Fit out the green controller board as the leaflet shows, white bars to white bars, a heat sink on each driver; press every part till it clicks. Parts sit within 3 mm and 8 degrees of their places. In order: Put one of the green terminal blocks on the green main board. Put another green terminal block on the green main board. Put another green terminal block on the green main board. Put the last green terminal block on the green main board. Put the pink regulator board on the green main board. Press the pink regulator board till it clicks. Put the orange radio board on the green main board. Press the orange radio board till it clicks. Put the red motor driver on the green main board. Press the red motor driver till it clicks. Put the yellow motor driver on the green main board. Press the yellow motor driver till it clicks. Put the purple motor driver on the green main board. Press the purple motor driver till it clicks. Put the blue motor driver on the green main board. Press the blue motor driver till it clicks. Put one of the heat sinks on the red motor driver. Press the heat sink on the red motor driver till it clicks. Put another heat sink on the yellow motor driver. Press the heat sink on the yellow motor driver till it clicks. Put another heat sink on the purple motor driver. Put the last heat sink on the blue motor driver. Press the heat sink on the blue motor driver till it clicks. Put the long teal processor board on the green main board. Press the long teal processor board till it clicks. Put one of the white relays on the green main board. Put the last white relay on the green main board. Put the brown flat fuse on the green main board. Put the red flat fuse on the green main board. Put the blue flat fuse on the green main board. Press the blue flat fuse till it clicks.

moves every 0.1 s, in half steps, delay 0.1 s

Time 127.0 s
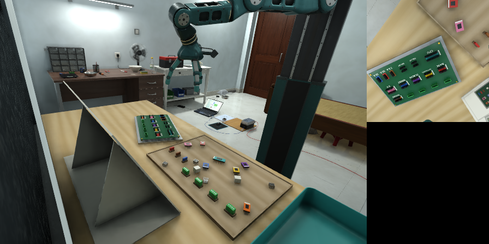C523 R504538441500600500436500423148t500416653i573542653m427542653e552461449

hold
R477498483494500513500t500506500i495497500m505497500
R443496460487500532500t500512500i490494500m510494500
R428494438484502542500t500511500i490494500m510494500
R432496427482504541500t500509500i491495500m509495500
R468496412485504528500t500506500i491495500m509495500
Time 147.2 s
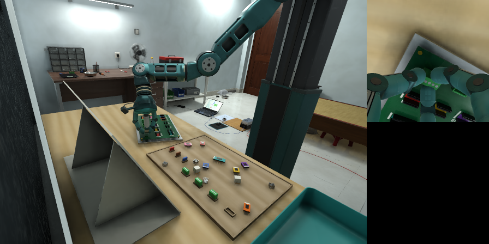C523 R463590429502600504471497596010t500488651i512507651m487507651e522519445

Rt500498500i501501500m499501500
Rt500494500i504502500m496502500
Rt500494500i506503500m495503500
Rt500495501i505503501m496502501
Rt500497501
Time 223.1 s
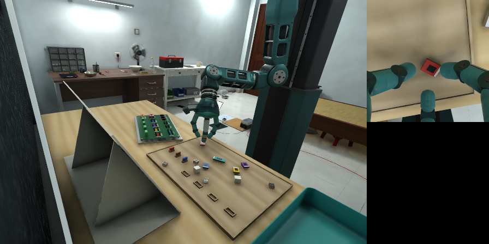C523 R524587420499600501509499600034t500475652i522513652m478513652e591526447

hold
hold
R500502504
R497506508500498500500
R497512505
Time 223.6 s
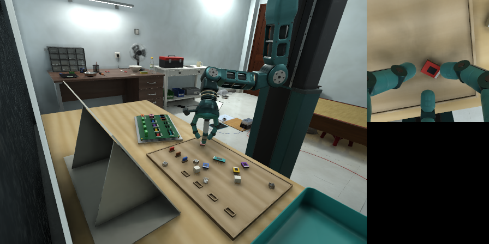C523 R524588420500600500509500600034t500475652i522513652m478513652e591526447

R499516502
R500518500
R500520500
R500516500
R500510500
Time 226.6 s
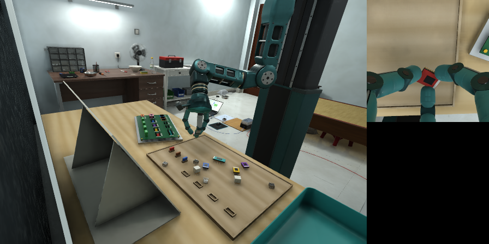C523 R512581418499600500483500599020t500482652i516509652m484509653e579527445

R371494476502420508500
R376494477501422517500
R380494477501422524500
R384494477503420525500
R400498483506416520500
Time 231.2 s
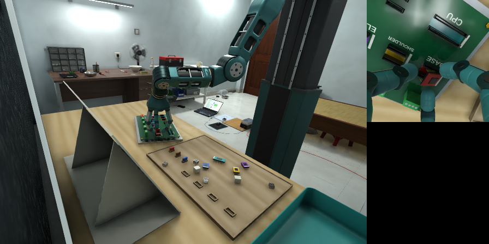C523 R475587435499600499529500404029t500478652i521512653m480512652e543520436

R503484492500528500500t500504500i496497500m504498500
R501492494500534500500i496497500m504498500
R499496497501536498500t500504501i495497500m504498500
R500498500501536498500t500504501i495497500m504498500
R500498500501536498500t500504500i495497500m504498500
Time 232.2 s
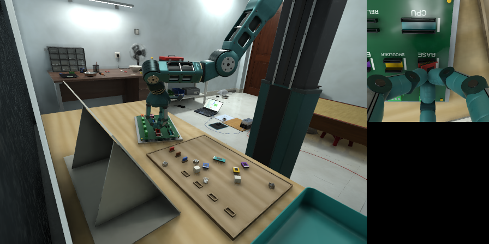C523 R476584434500600500477500403001t500491651i507504651m492505651e535516434

R500512500
R500512500
R500510500
R501512498
R501514498t500502499
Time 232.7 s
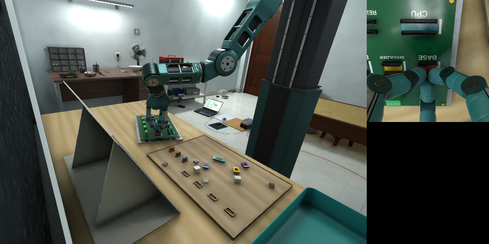C523 R476586434500600501477501403004t500489653i508505653m492505652e534516434

R500514496498500499500
R500516496
R503522495t500504498
R503526495t500505498
Rt500506497
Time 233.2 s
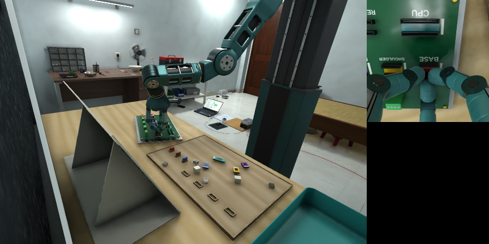C523 R475588434499600501477500403004t500487654i508504652m493504652e533515433

Rt500507497i501501501m498501502
R503510495t500508497
R503502495t500509497i502501501
R503490495t500509496m497502502
R503480495t500510496
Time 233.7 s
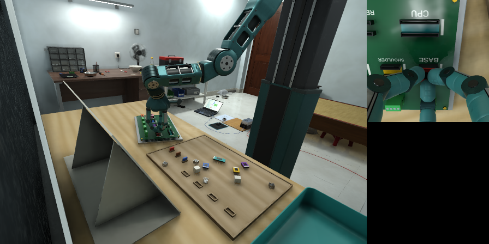C523 R475588434500600500477500403004t500487654i508505652m492505653e533515434

R501468494t500510495m499501500
R501468498t500499500i499500500m501499499
R500480500t500496501
R501494503
Rt500498501
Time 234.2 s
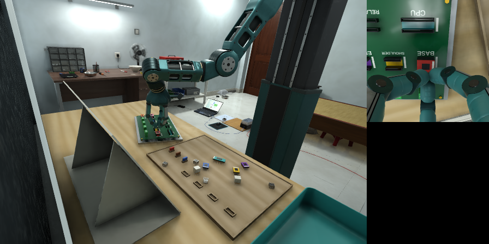C523 R476582433500600500477500403003t500491652i509505653m491505653e535516434

R499502502
hold
hold
R490490478500512504500t500497500i502501500m498501500
R476482455496526510500t500492500i507504500m493504500
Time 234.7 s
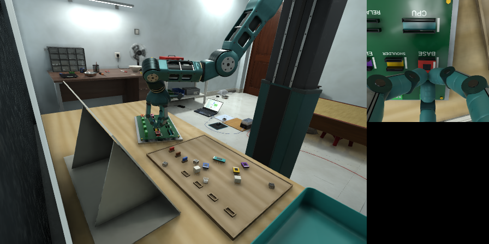C523 R476582433500600500476500403003t500490652i509505653m491505653e535516434

R460486428490542515500t500487500i512507500m488507500
R452494407486556519500t500488500i511507500m489506500
R461496389483572515500
R482498381480586509500
R510498386481594500500
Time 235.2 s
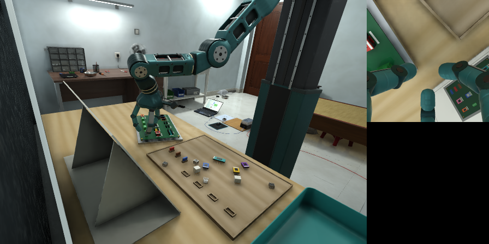C523 R466579410484599494434485427032t500475652i521512652m479512653e524508426

R534498396481598493500
R554500409482598487500
R574502423486598484500
R596502444493594481500
R615504463499590476500
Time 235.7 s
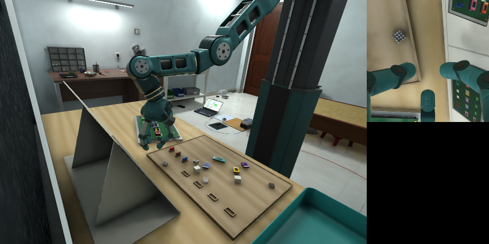C523 R479579385487599495401487508033t500475652i522513652m478512653e524505419

R626504472499590478500
R628502476501594484500
R631502478501596491500
R632502481499596497500
R635502488497594501500
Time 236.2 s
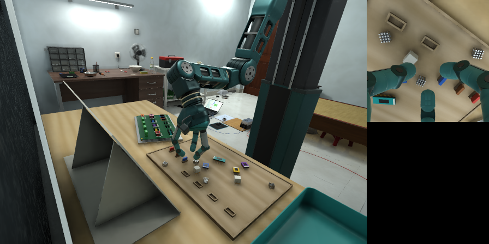C523 R512580378500600502440499580033t500475652i522513652m478513653e551522428

R634502496497588501500
R626512506497578501500
R611522508497566501500
R577532508498544499500
R545538504498526499500
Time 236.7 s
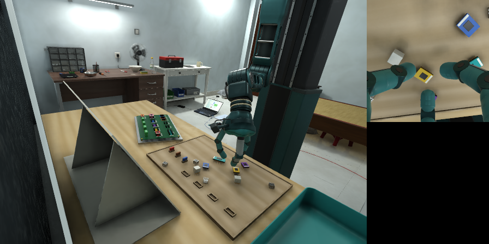C523 R544583378500600500506500600033t500475652i522513652m478513653e579527450

R520526503
R507510500
hold
R500500500
Rt500502500
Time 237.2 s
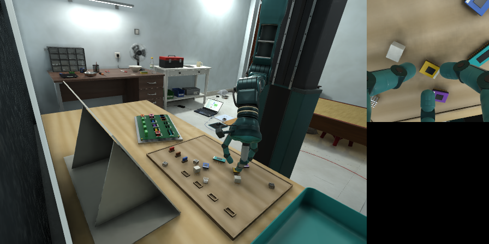C523 R548588378500600500513500599033t500475652i522513652m478513653e580526455

hold
Rt500501500
hold
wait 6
R500510500
R501520503
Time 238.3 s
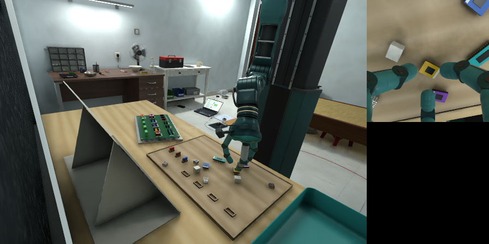C523 R548588379500600500513500599032t500476652i522513652m478513653e580526455

R501524503
R500522500
R500516500
R500510500
R500506500
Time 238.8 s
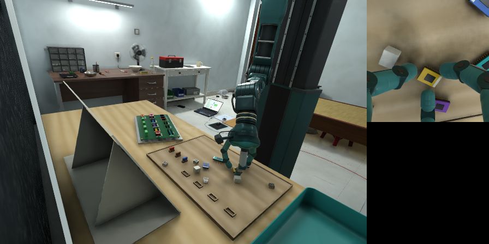C523 R548593379500600500513500599032t500476652i522513652m478513653e580526454

hold
hold
hold
Rt500506500i494496500m506496500
hold
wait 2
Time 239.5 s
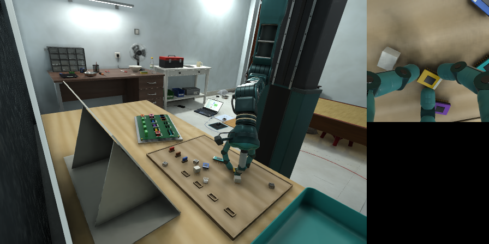C523 R548594379500600500513500599023t500481652i518510653m482510653e580526454

Ri496498499m504498499
Rt500501500i495497498m505497498
Ri493496498m506496497
Rt500502500m507496497
Ri492495497m508495496
Rt500503499i491495496
hold
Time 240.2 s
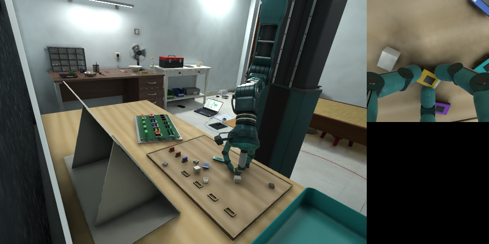C523 R548594379500600500513500599020t500482653i516509653m484509653e580526454

hold
R500494500
R500484500
R497466501
R488450500500494500500
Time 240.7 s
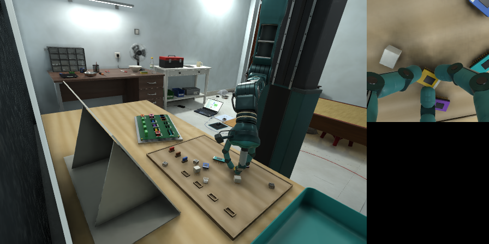C523 R548591379500600500513500599020t500482653i516509653m484509653e580526455

R457448501500474500500
R422456501500452500500
R394472504501432498500
R377486508501418498500
R368494515500408500500
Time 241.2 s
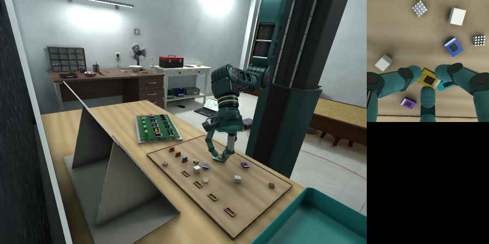C523 R530581380500600500474500597020t500482653i516509653m484509653e575527445

R370498520501404503500
R374496521499406509500
R373496518498412515500
R374496513495418523500
R375496512496422528500
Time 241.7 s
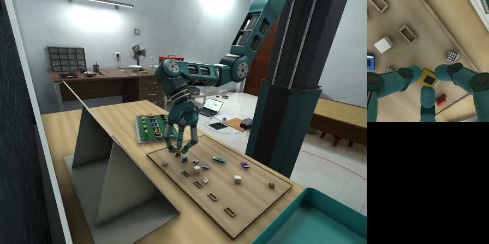C523 R495580384493600496411496546020t500482653i516509653m484509653e544519427

R384496524504418528500
R396496541510412525500
R420498561515408517500
R445500574522406507500
R468502589524404499500
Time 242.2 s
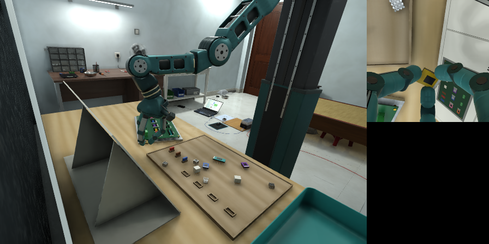C523 R468579395480597490407478470020t500482653i516509653m484509653e524506422

R489502597525406494500
R510504605523408486500
R526506610521408482500
R523506614516406486500
R518506615510406492500
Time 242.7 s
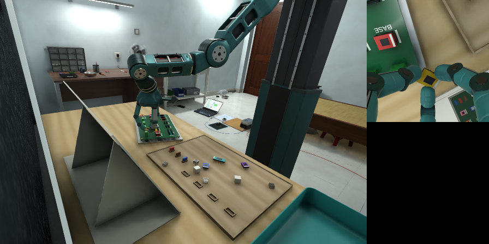C523 R469580422497600497462496407020t500482653i516509653m484509653e524508427

R513508612507410497500
R512514602504420500500
R509528569502446501500
R506540532501472503500
R503532507
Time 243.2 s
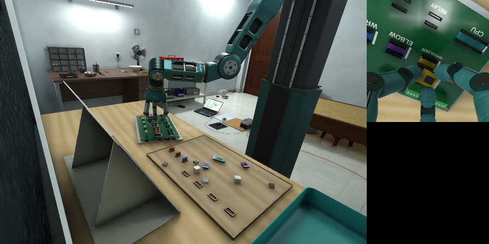C523 R471584446501600500526499404020t500482653i516509653m484509653e540519439

hold
hold
R500500500
hold
R500504500502500497500
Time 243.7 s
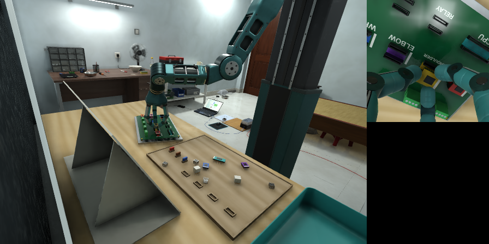C523 R472587447500600500529500404020t500482653i516509653m484509653e541520440

R498506499503500495500
R498508499
R498508499501500498500
R500508500
R500506500
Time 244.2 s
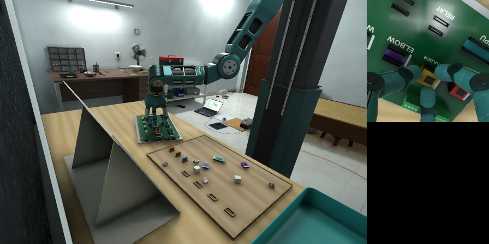C523 R471589446503600502529501404020t500482653i516509653m484509653e539519439

hold
R500504500
hold
hold
Rt500493500i506504500m494504500
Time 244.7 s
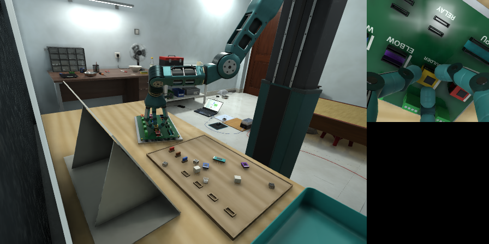C523 R471589447503600502529501404019t500483653i516509653m484509653e539519439

Rt500488500i510506500m490506500
Rt500487500i509505499m491505499
Rt500497500i505503500m495503500
Rt500504500i499500500m501500500
hold
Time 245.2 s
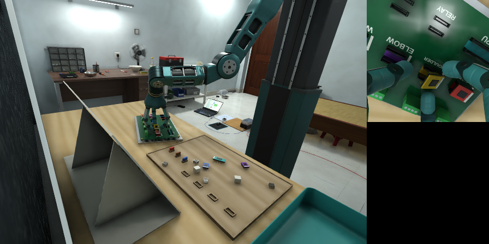C523 R471590447503600502529501404040t500472653i525514653m475514652e539519439

Rt500503500i497498500m503498501
hold
Rt500501500m501499500
hold
hold
R500480500t500505500i495497500m505497500
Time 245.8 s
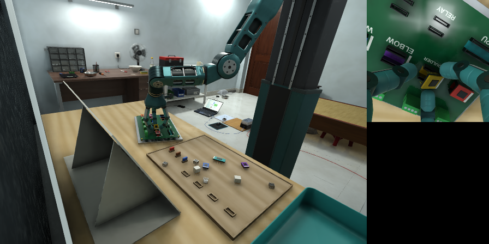C523 R471589447503600502529501404032t500476653i522513653m478513653e539519439

R500464500500502500500
R502470497500518500500t500506500i495497500
R503484492499536502500t500505500i495497500m505497500
R501492494501546503500t500505500i495497500m505497500
R501496498501548503500t500505500i495497500m505497500
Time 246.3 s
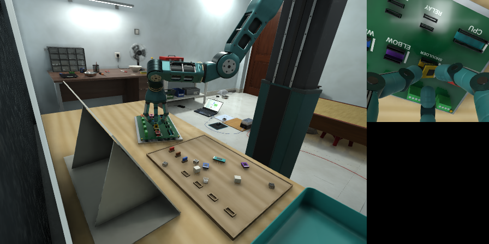C523 R472584446502600501512501401018t500484653i515509653m484509653e538518439

R500498500499548502500t500505500i494497500m505497500
R500500500499544502500t500502499i498499499m502499499
R500500500499528502500t500507497i491495495m509495495
R500504500t500501500i498499500m502499500
R500510500t500503499i495497498m504497498
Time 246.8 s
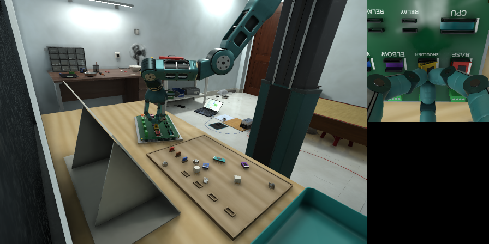C523 R472584446500600500477500403001t500491651i507504651m492504651e533515438

R500512500t500503499i495497498m504498498
R500512500t500499501i501501501m499500501
R500512500
R500512500
R500510500
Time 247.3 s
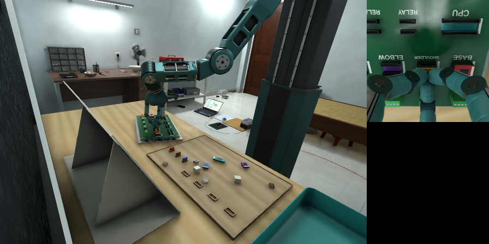C523 R472586446500600500477500403003t500490653i508505652m491505652e532515438

R501510498
R501514498
R500522500
R500526500
R501524498
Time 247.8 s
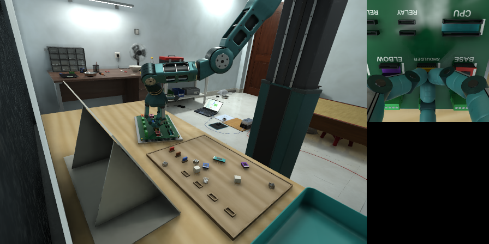C523 R472588446500600500477500403002t500490652i508505652m492505652e531514438

R501518498
R501512498
R501502498i501501501
R501492498
R501480498
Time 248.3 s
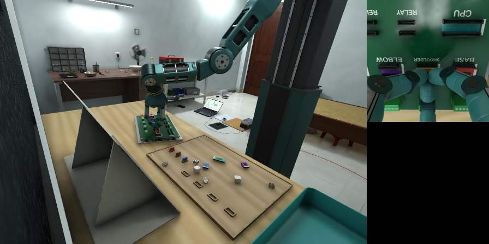C523 R472588445500600500477500403003t500490653i508505653m491505652e531515438

R502470501
R502468501
R500480500
hold
hold
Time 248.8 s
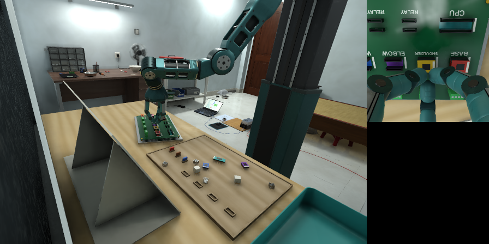C523 R472582445500600500477500403004t500490653i509505653m491505652e533515438

R500500500
hold
R508494495500494500500t500495500i504502500m496503500
R520486487500484500500t500489500i509505500m491505500
R544486471500464500500t500486500i512507500m487507500
